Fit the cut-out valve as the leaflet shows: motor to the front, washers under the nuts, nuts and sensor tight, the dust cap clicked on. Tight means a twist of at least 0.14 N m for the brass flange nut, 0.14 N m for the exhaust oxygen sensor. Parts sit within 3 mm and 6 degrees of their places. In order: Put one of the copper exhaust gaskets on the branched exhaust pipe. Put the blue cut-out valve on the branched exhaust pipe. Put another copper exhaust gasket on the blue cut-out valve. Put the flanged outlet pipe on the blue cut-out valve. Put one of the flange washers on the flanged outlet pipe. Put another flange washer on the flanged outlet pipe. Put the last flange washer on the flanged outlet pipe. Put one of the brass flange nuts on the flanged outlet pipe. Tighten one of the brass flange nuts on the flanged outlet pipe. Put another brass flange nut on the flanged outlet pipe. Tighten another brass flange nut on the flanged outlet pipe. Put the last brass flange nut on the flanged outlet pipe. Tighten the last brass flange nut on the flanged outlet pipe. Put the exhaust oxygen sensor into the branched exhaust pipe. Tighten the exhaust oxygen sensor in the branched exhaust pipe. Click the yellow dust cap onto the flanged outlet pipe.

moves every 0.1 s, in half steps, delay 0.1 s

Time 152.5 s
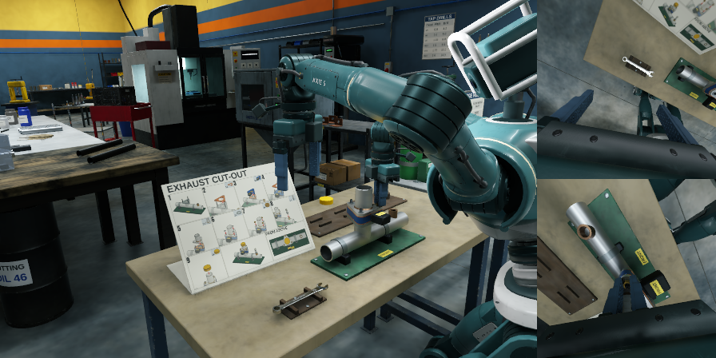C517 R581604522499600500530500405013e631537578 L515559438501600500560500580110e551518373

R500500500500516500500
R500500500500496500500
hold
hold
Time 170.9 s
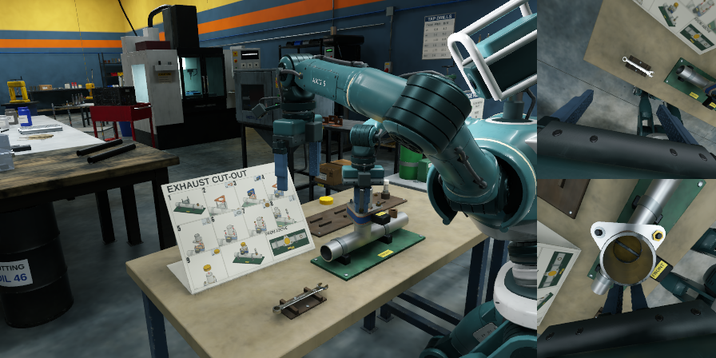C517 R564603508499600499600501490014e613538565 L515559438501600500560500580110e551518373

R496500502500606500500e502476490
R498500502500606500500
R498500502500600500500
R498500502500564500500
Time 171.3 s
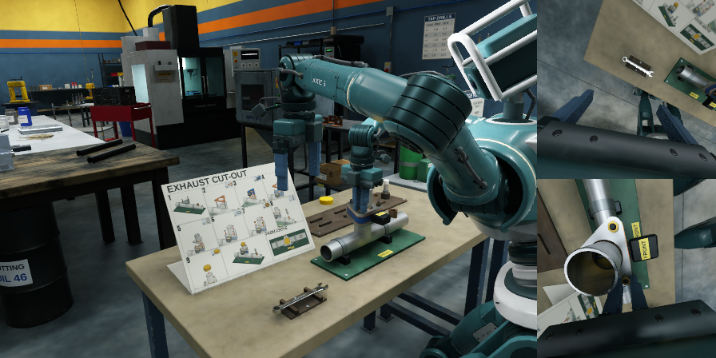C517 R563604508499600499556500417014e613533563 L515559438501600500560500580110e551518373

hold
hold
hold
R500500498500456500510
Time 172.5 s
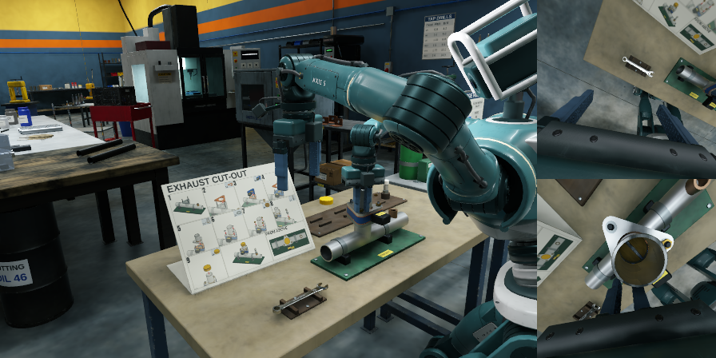C517 R564603508499600499598501522018e613539566 L515559438501600500560500580110e551518373

R500500500500484500492
R498500498500540500500
R498500498500584500500e500480492
R496500500500602500500
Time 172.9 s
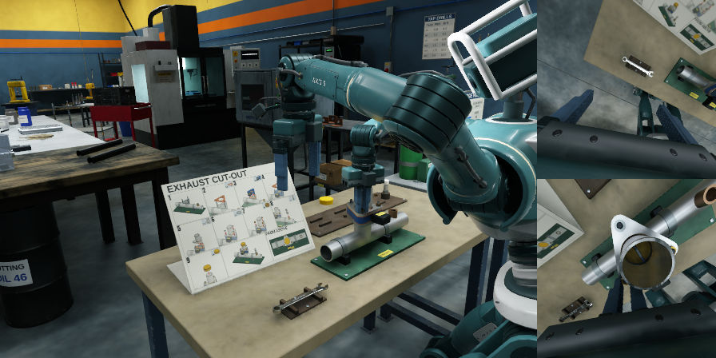C517 R564604508499600499598501519013e613540566 L515559438501600500560500580110e551518373

R496500500500606498500
R496500502500606498500
R496500502500606500500e504474492
R498500502500606500500
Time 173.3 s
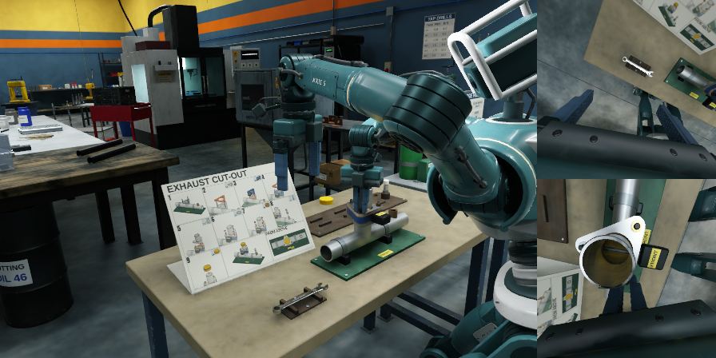C517 R563604508500600499583500444013e613536564 L515559438501600500560500580110e551518373

R498500502500598500500
R498500502500562500500
R500500500500516500505
R500500500500460500500
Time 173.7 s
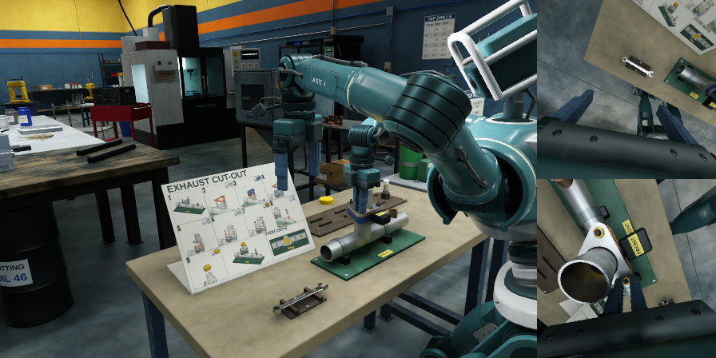C517 R563604509499600499540500409013e613532563 L515559438501600500560500580110e551518373

R502500498502418500500
R502500498502398500500
R504500496500394500500
R504500498500394500500
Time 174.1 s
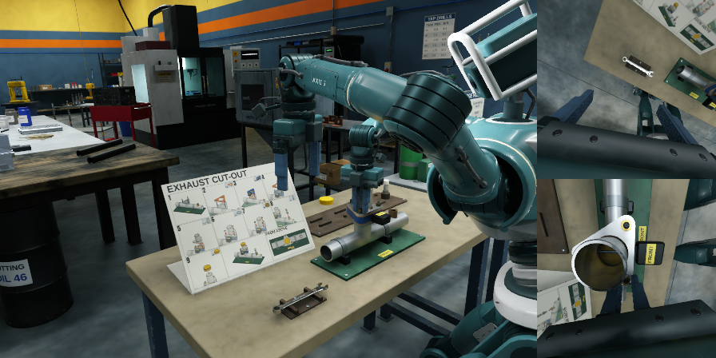C517 R563604508500600500585500447018e613535564 L515559438501600500560500580110e551518373

R504500500500394500500e500514506
R504500500500394502500
R504500502500402500500
R502500502500438500500
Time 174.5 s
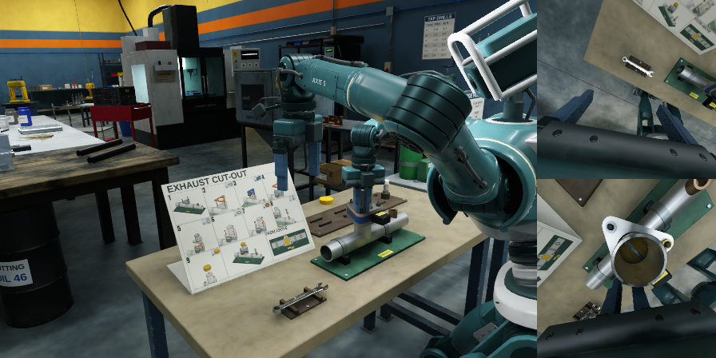C517 R564604508499600500599501513018e613539565 L515559438501600500560500580110e551518373

R500500500500484500493
R500500498500540500500
R498500498500582498500e500482494
R498500500500602498500
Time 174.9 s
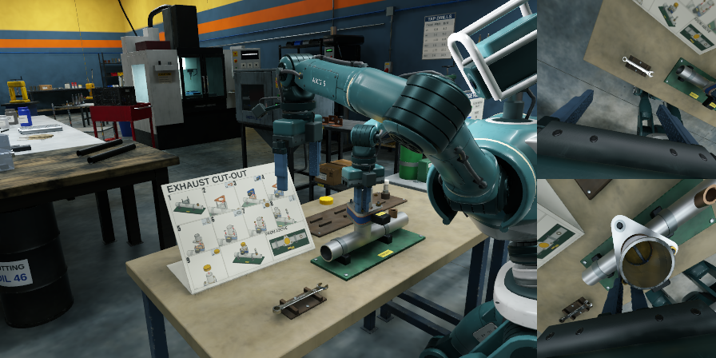C517 R564603508499600500598501519014e613540566 L515559438501600500560500580110e551518373

R496500500500606500500
R496500500500606500500
R496500502500606500500
R496500502500606500500e504476492
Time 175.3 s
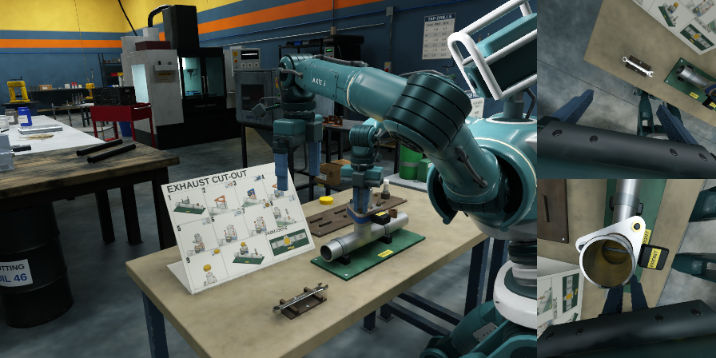C517 R563604508499600500583500444014e613536564 L515559438501600500560500580110e551518373

R498500502500600500500
R498500502500562500500
R500500500500516500510
R500500498500460500504
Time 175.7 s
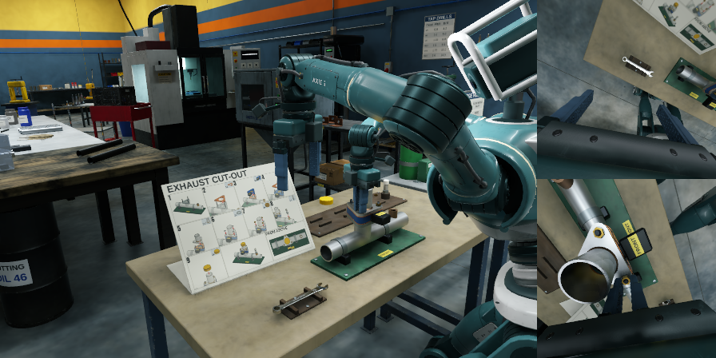C517 R563604509499600500540500408014e613532563 L515559438501600500560500580110e551518373

R502500498500416500500
R502500498500398500500
R504500498500394500500
R504500498500394500500e500514506
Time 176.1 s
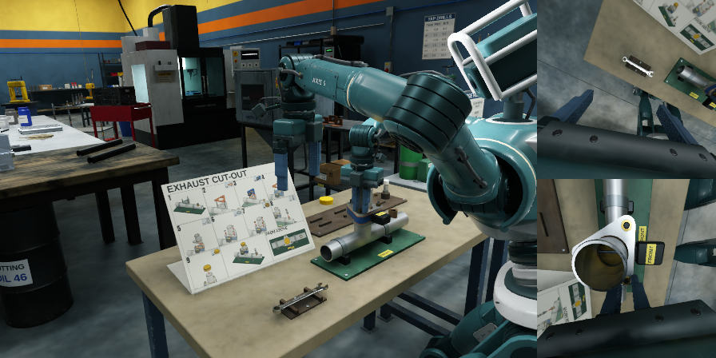C517 R563604508499600500585500447018e613535564 L515559438501600500560500580110e551518373

R504500500500394500500
R504500500500394500500
R504500500500402500500
R502500500500438500500
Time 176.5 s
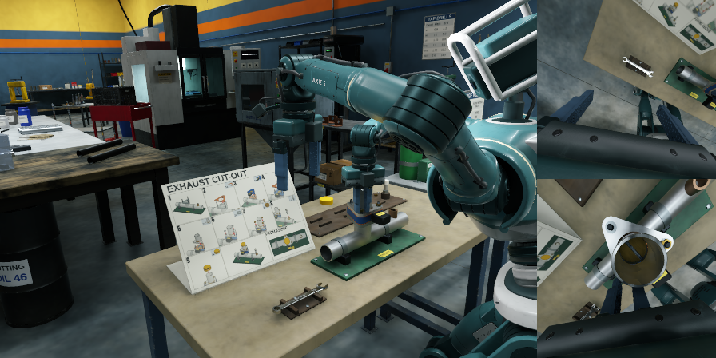C517 R564604508500600500598500522018e613539565 L515559438501600500560500580110e551518373

R500500502500484500492
R498500500500540500500
R498500500500584500500e500482494
R496500500500602500500
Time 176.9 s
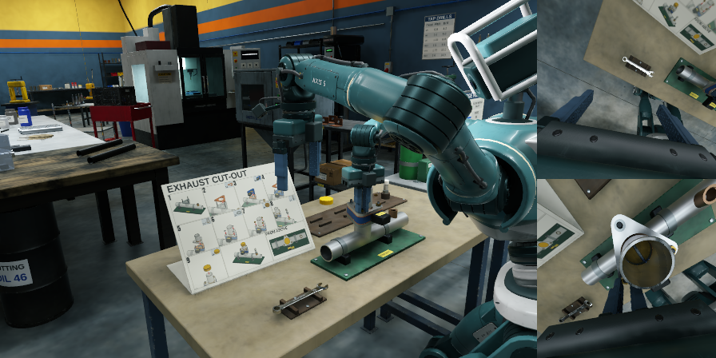C517 R564603508499600500598501519013e613540566 L515559438501600500560500580110e551518373

R496500500500606500500
R496500502500606498500e502480492
R498500502500606498500
R498500504500606500500
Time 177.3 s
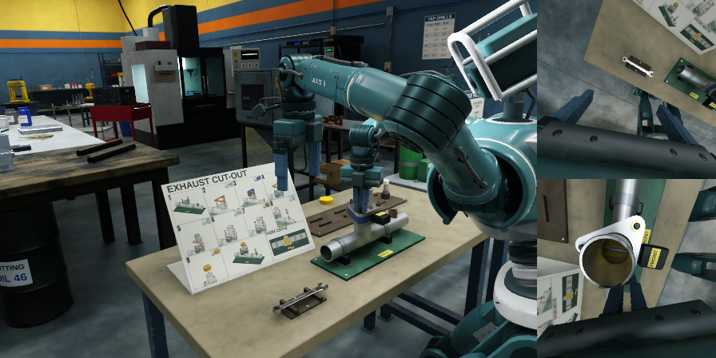C517 R563604508500600499583500444013e613536564 L515560438501600500560500580110e551518373

R498500504500598500500
R500500502500562500500
R500500502500516500505
R502500500500460500500
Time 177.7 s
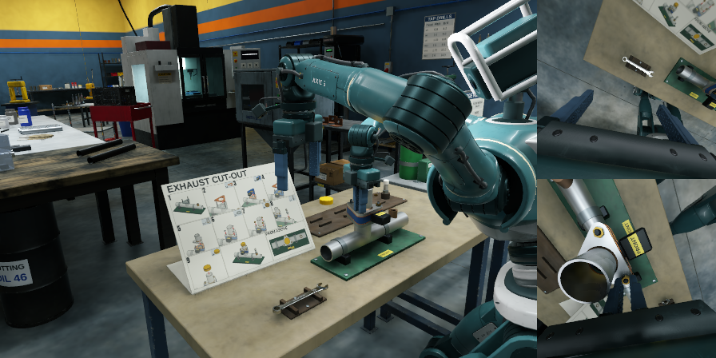C517 R563604508499600499541500409013e613533563 L515559438501600500560500580110e551518373

R502500498502418500500e496510502
R502500496500398500500
R504500496500394500500
R504500498500394502500
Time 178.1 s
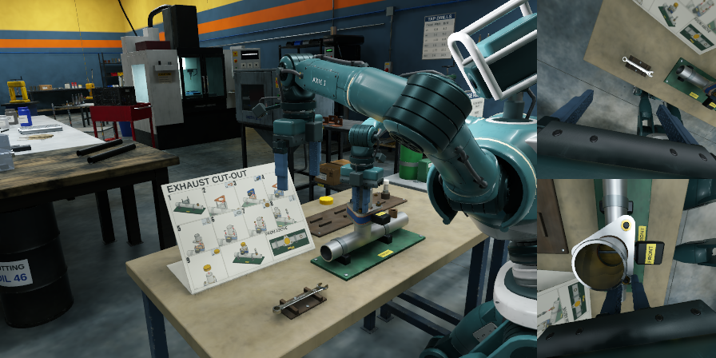C517 R563604508500600499585500447018e613535564 L515559438501600500560500580110e551518373

R504500500500394502500
R502500500500394500500e500514506
R504502502500400500500
R502500500500438500500
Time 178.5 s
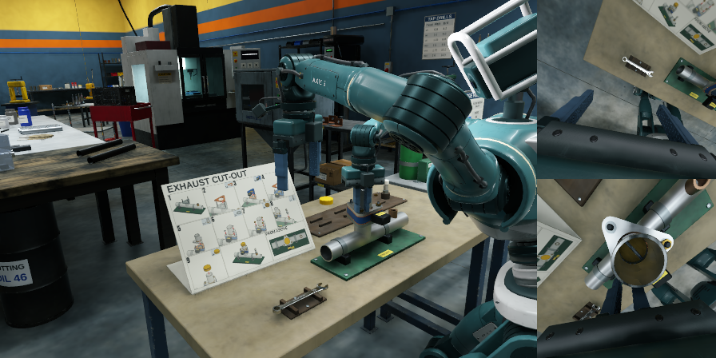C517 R564604508500600499598501522018e613539566 L515559438501600500560500580110e551518373

R502500500500478500500
R500500500
hold
R500500500500508500493
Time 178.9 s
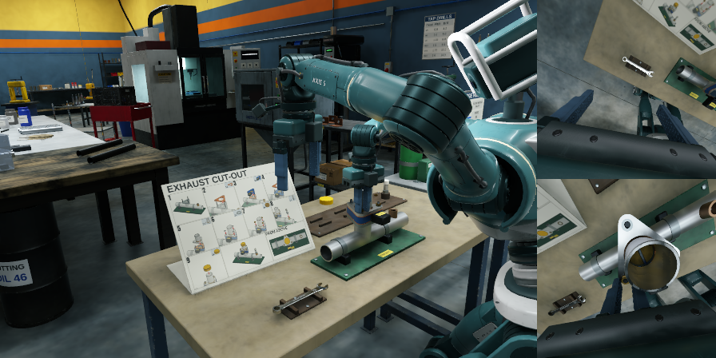C517 R564604508499600499592501540018e613540566 L515559438501600500560500580110e551518373

R498500500500544500500
R498500500500582500500
R496500500500602500500e500480492
R496500500500606498500
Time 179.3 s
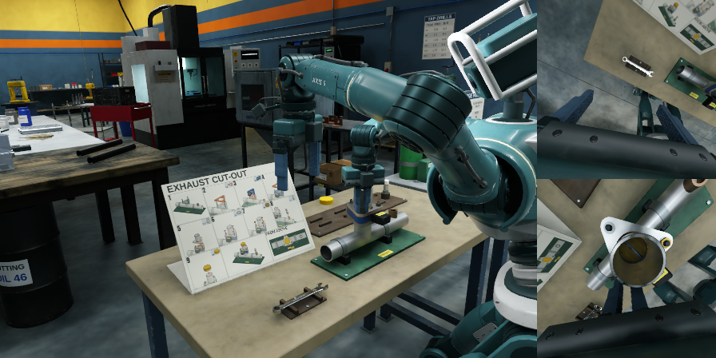C517 R564604508499600499600501509014e613539566 L515559438501600500560500580110e551518373

R496500502500606498500
R496500502500606500500
R498500502500606500500e502476490
R498500502500598500500
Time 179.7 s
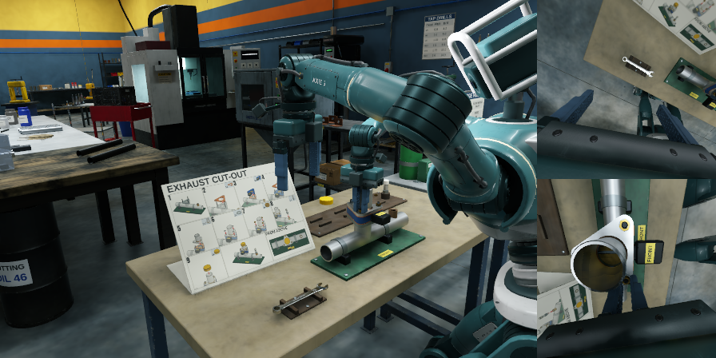C517 R563604508499600499570500429014e613536564 L515559438501600500560500580110e551518373

R498500502500562500500
R500500500500516500510
R500500500500460500504
R502500498500416500500
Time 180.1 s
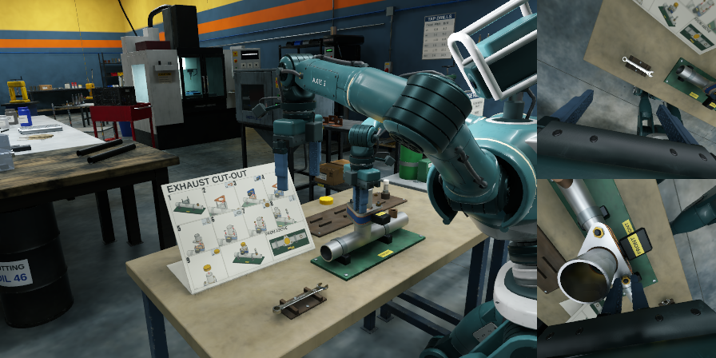C517 R563604508499600499545500410020e613532563 L515559438501600500560500580110e551518373

R502500498500398500500
R504500498500394500500
R504500498500394500500e498514504
R504500498500394500500
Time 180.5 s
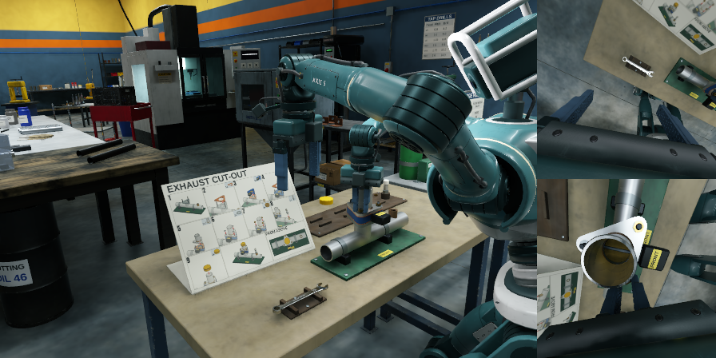C517 R564604508500600499594500465018e613537565 L515559438501600500560500580110e551518373

R504500500500394502500
R504500502500402502500
R502500502500438500500
R500500500500484500492
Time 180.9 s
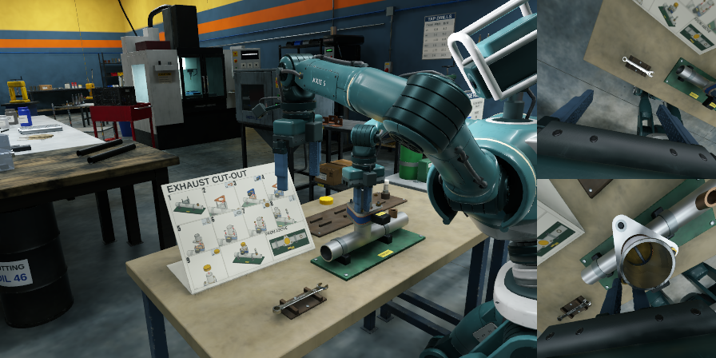C517 R564603508499600499593501536018e613540566 L515559438501600500560500580110e551518373

R498500498500540500500
R498500498500584498500e500484494
R498500500500602498500
R496500500500606500500
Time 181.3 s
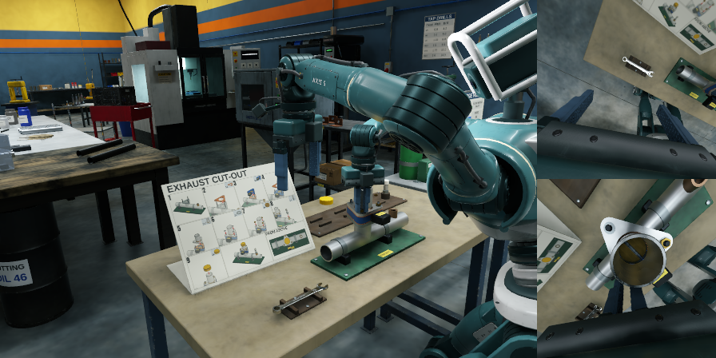C517 R564604508500600499600500500013e613539566 L515559438501600500560500580110e551518373

R496500500500606500500
R496500502500606500500e502474490
R496500502500606498500
R498500502500600498500
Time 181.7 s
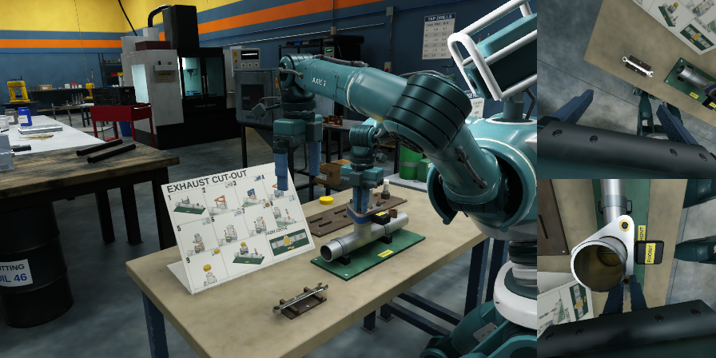C517 R563604508499600499577500437013e613535564 L515559438501600500560500580110e551518373

R498500502500562500500
R500500500500516500505
R500500498500460502500
R502500498500416502500
